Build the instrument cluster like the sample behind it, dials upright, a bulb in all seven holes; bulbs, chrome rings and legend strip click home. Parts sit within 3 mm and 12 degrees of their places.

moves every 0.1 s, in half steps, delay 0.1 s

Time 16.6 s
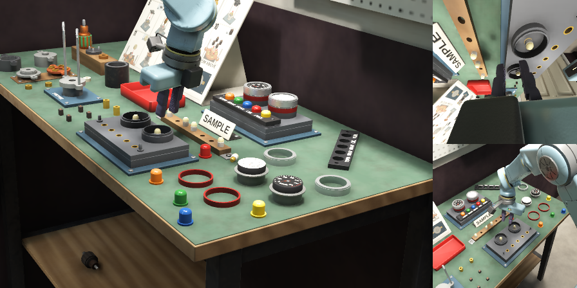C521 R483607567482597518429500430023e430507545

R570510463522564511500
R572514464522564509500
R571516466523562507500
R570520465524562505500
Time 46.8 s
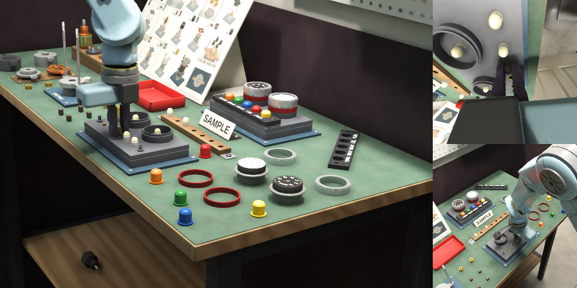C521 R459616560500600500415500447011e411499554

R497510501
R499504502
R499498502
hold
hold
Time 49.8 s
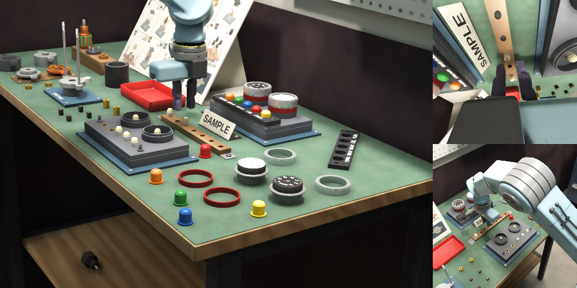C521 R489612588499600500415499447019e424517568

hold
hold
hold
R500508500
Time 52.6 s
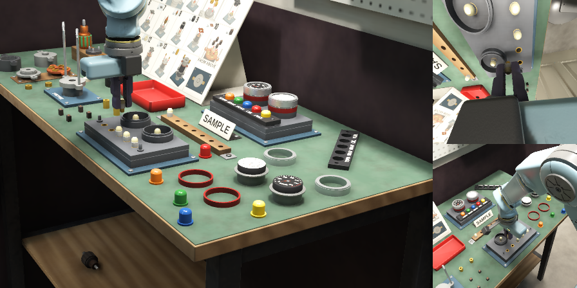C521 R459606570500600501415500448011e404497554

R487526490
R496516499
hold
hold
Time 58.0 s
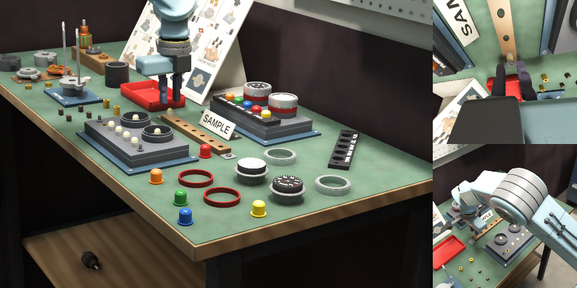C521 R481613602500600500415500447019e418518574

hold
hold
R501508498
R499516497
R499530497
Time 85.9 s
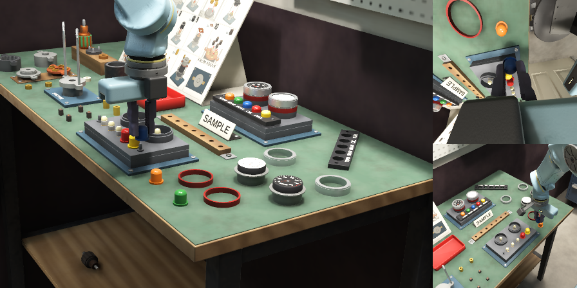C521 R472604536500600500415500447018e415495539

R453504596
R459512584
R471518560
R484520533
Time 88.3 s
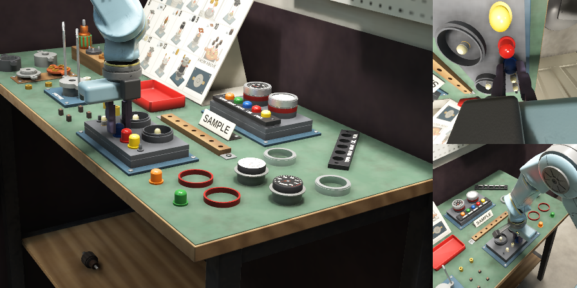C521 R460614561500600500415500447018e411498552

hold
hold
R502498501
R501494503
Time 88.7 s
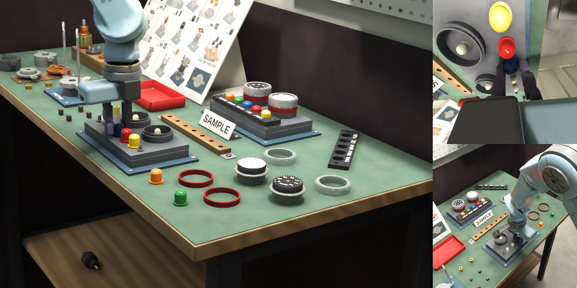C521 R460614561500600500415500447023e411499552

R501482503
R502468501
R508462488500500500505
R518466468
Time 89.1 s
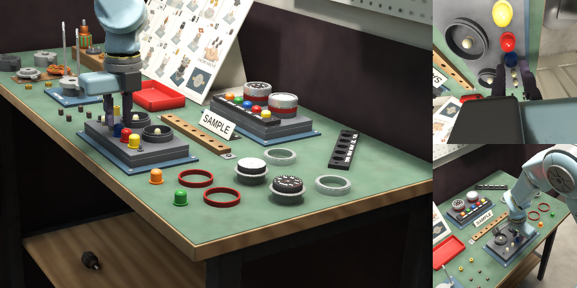C521 R460609561500600500415500447023e409497551

R532476443
R543486423
R550494413
R553500410
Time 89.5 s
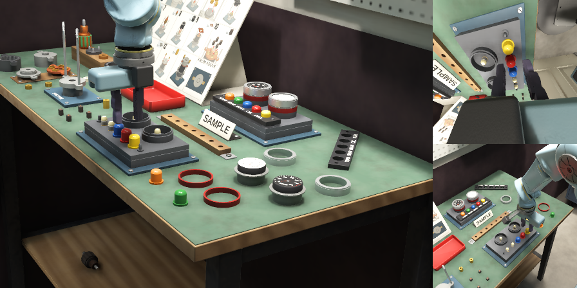C521 R468605547500600501415501447028e411495544

R551506411
R552508407
R551510409
R551516411
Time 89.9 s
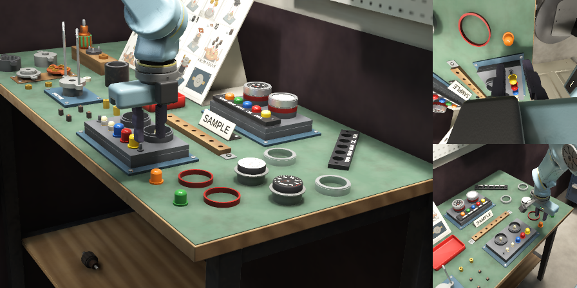C521 R479606528500600501415501447028e420497537

R550522415
R546528420
R536530438
R519526466500500500500
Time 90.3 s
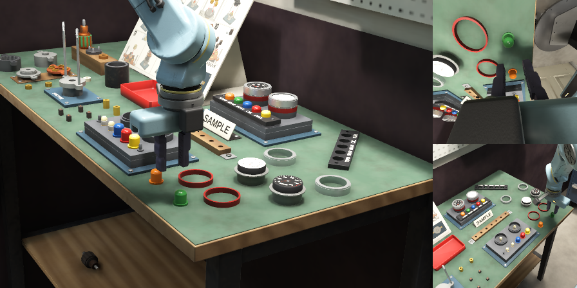C521 R489611510500600501415501447028e432502529

R509518486
R504508495
hold
hold
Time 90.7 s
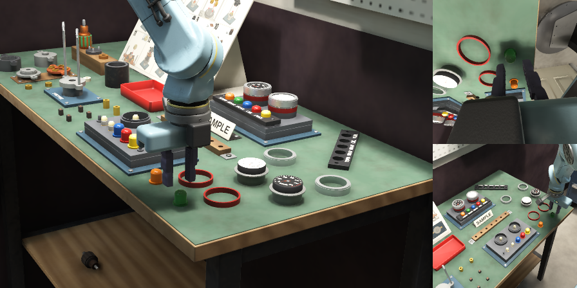C521 R491614507500600501415501447028e437506526

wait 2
R499506502
R501516503
R502530501
R502538501
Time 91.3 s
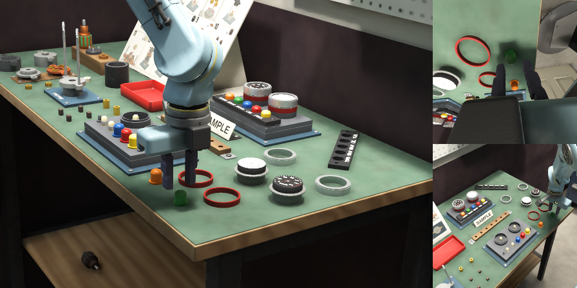C521 R491616507500600501415501447028e438506526

R498528499
R498514499500500500487
R496504499
hold
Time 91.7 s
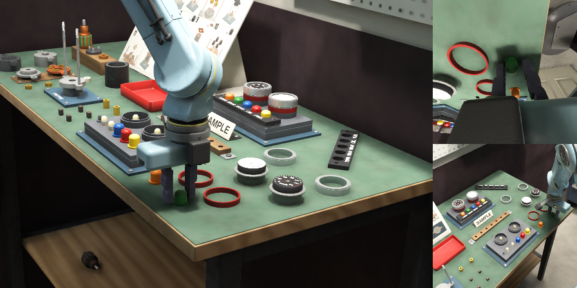C521 R491622507500600501415501447026e441509526

hold
hold
hold
hold
R500490500
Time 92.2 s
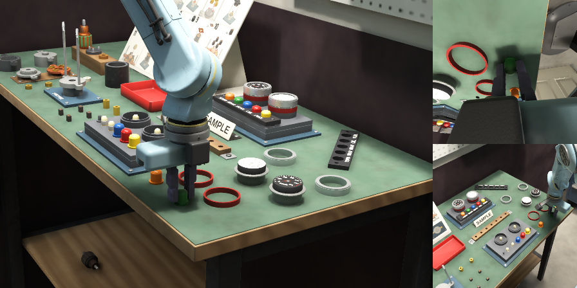C521 R491621507500600501415501447018e441509526

R497476501
R491466514
R482464532
R468462557
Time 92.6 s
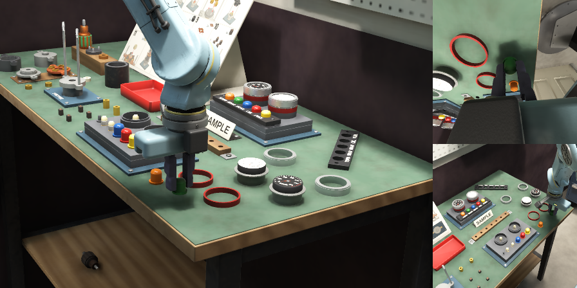C521 R489616509500600501415501447018e438506527

R456464574
R450466585
R450472585
R450476587
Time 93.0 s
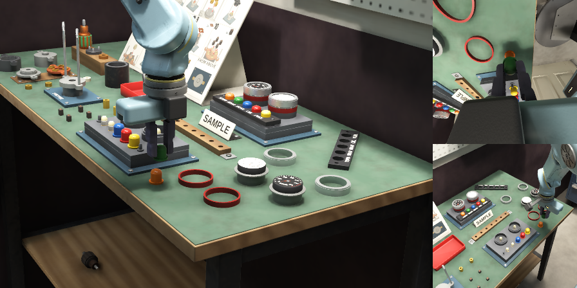C521 R481609523500600501415501447018e426500534

R450480587
R447482588
R448486586
R450490587
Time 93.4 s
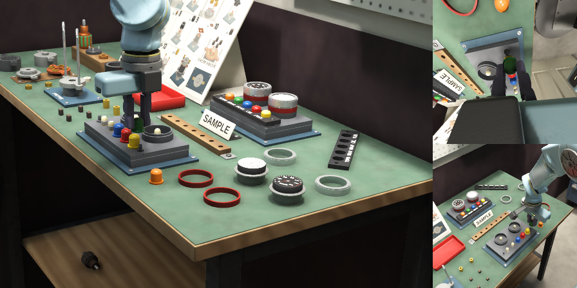C521 R470605542500600501415500447018e414495541

R449496589
R451506583
R457516572
R472522548
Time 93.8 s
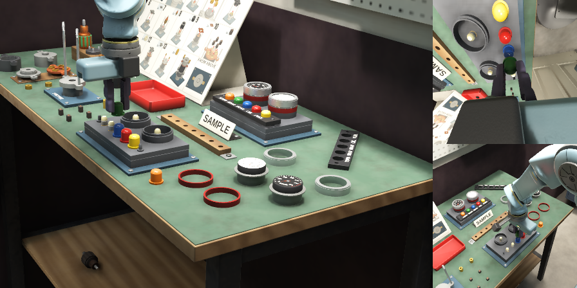C521 R458604563500600500415500447018e405494548

R487522521
R496516507
hold
hold
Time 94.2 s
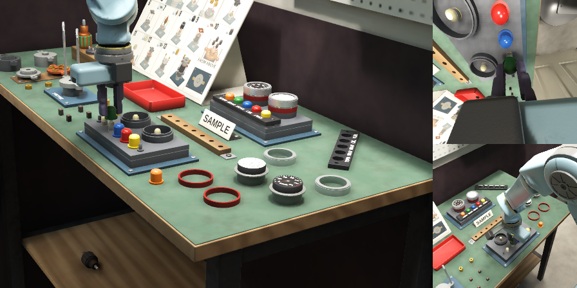C521 R455608568500600500415500447018e404496552

hold
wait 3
R502502501
R502504501
R500512500
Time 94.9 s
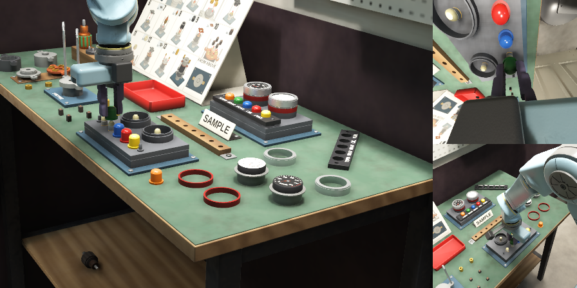C521 R455608567500600501415500447018e404496552

R501518498
R501520498
R500520500
R500516500
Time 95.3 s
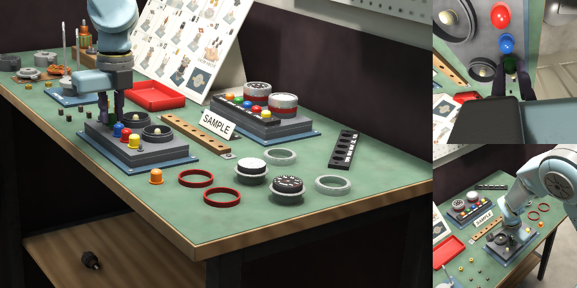C521 R456612567500600501415500447018e406497554

R497518501
hold
R500502500
hold
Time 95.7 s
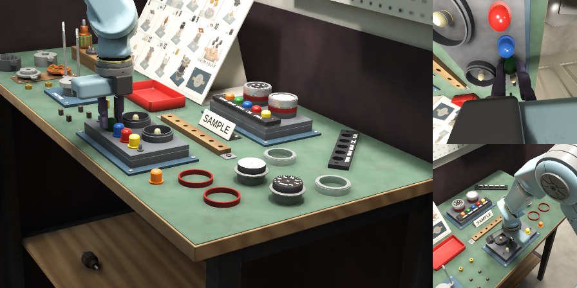C521 R456614567500600500415500447018e408499555

hold
R500500500
hold
hold
hold
R500500500500500500506
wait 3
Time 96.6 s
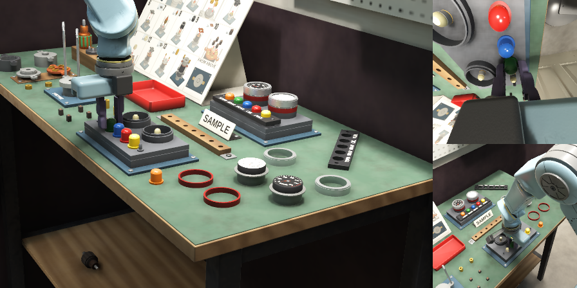C521 R455614567500600500415500447024e408499555

hold
R502496501
R504486501
R502472501
R504464493500500500504
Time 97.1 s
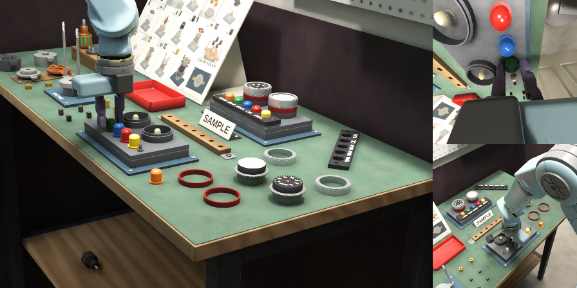C521 R456613567500600500415500447024e407498555

R516464476
R529474453
R542484431
R548494419
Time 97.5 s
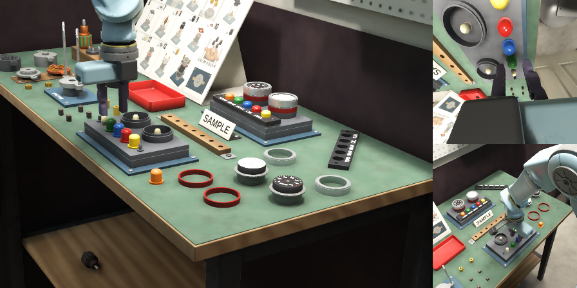C521 R459606562500600501415500447028e406495549

R552500414
R550506413
R550512415
R548520419
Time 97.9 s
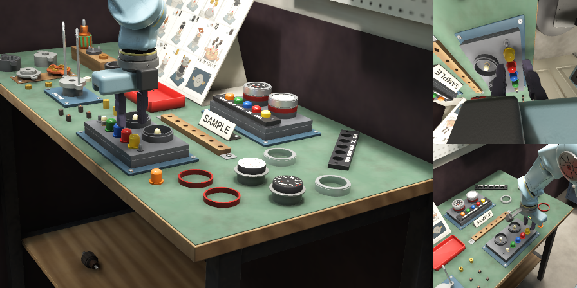C521 R470605544500600501415500447028e414495542

R543528428
R534534444
R521532465
R509522486
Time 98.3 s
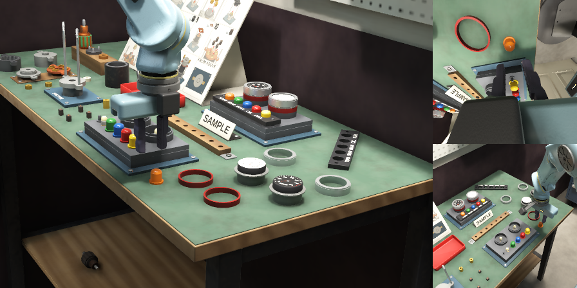C521 R479611529500600501415500447028e425500537

R501510496
hold
hold
hold
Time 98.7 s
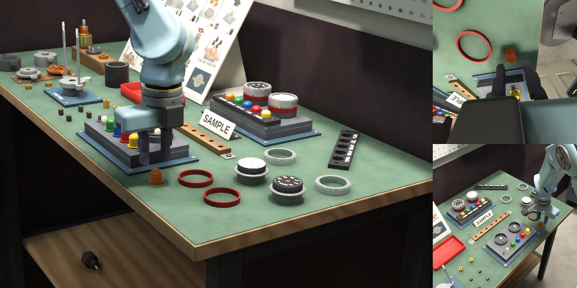C521 R480614527500600501415500447028e428501536

hold
R500506500
R501516503
R501530503
R499538502
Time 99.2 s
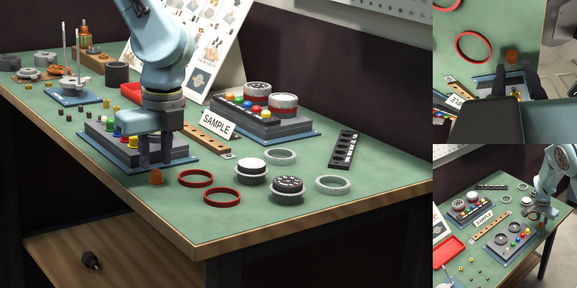C521 R480616527500600501415500447028e429502536

R498528499
R499514497500500500488
hold
R498502499
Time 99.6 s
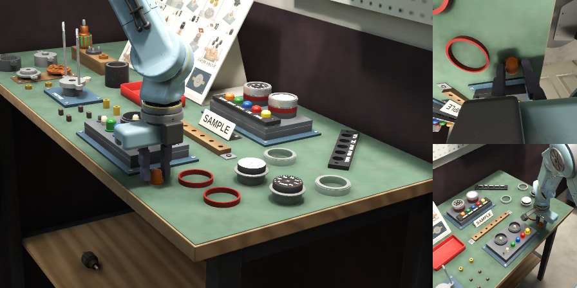C521 R480621527500600500415500447023e433505537

hold
hold
R500500500500500500497
hold
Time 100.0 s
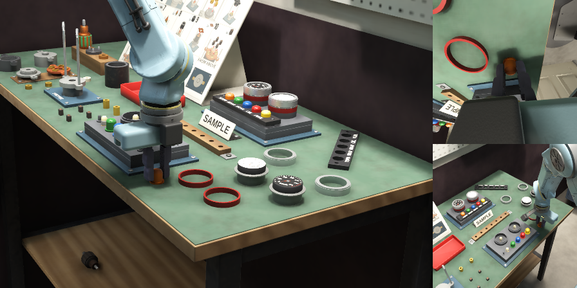C521 R480622527500600500415500447018e433505537

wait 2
R500488500
R499474502
R496460507
R490450518
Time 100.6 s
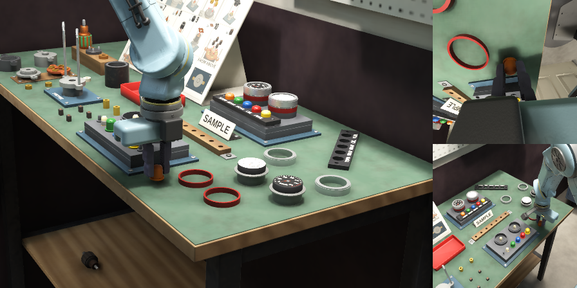C521 R480619527500600501415500447018e431504537

R475444540
R461444563
R453456577
R450466585
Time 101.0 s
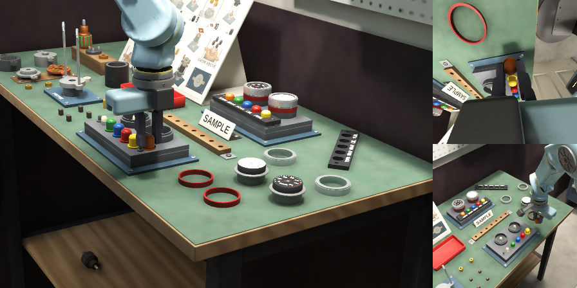C521 R475608535500600501415500447018e419497539

R447478588
R447486588
R447494588
R447502588
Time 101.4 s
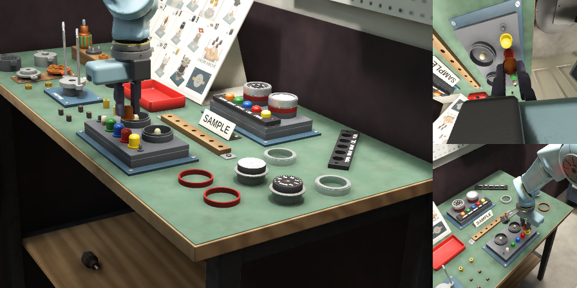C521 R464602554500600500415500447018e407493545

R450514581
R457524570
R471528547
R487524521
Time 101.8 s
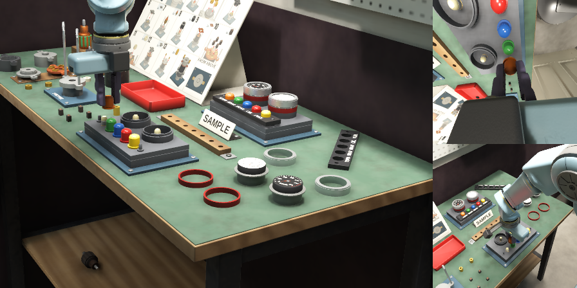C521 R454604569500600500415500447018e401495552

R496516505
R499506502
hold
hold
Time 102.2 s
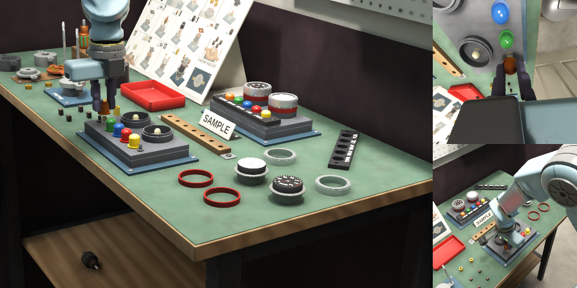C521 R451608574500600500415500447018e401496555

hold
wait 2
R500502500
R500504500
R501512498
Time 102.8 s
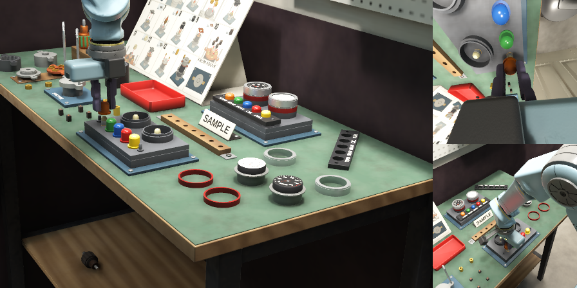C521 R451608574500600500415500447018e401496555

R501518498
R500520500
R499520502
R499518502
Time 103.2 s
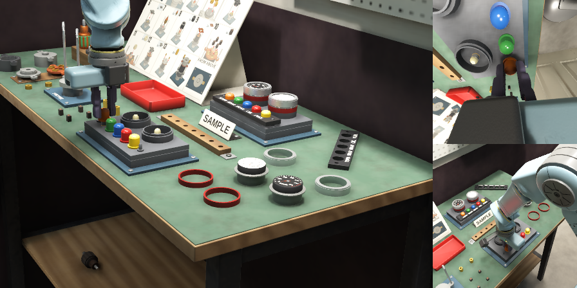C521 R451612574500600500415500447018e403497556

R500512500
hold
hold
hold
R500502500500500500506
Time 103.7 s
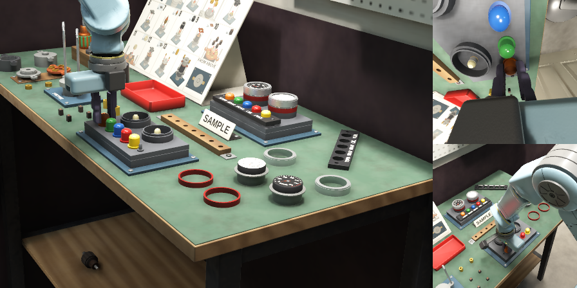C521 R451614574500600500415500447018e405499558

hold
hold
hold
R502496501
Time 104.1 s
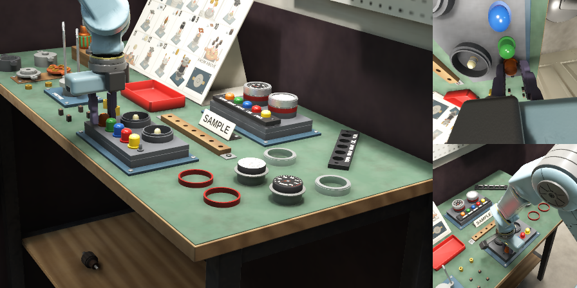C521 R451614574500600500415500447024e405499558

R502494501
R502484501
R502468501
R515460498499490497522
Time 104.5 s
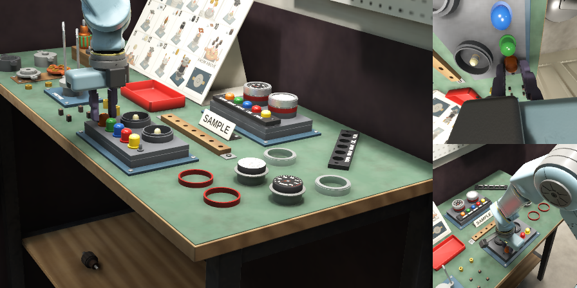C521 R452612574500600500415500447024e404498557

R537460497497472497500
R568470492495454496500
R593480489494440494500
R609490488494432492500
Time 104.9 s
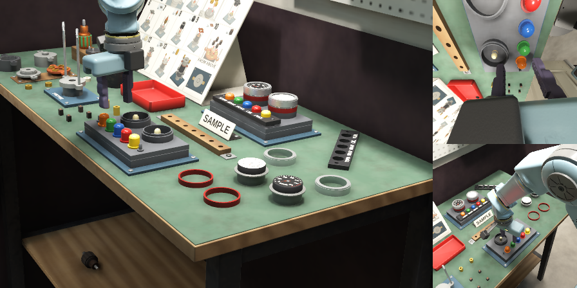C521 R459605573502600499427500432043e404496554

R610496488494432492500
R612500489496432492500
R610502490497432491500
R612506489499430489500
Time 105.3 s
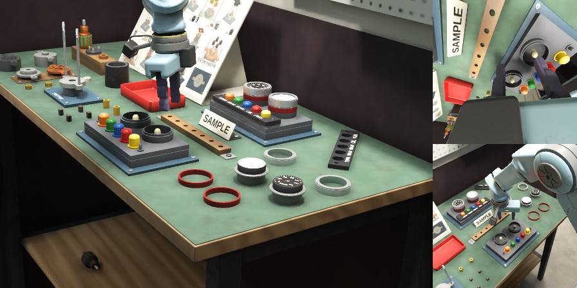C521 R486603570509600498476500403046e418502551

R610508490501432490500
R612510491501432490500
R612510491503432490500
R609512492504432489500
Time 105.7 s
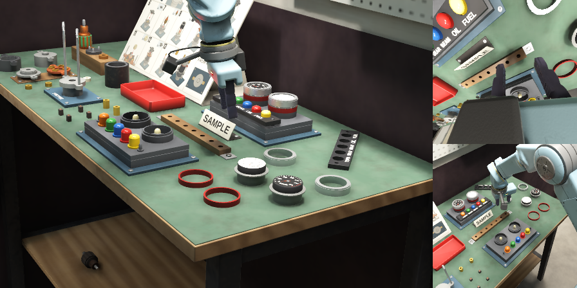C521 R510605568516599504527500404046e435510544

R609516492505432489500
R604518495507434492500
R599520493506438494500
R588522494506444494500
